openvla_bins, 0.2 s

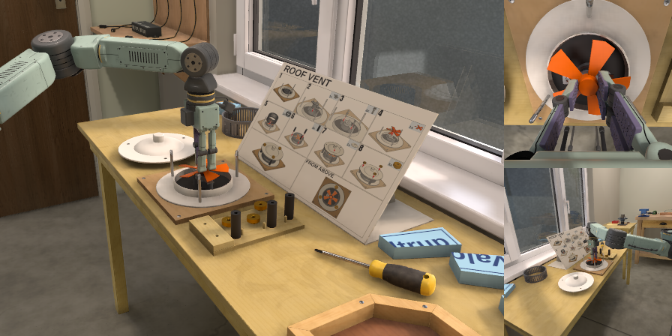R -119 -18 1251, -1 91 40, 52 35 -78, 28. Base. Camera 568, 1 -92 -40

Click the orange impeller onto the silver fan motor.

128 131 130 128 128 128 32 128 128 128
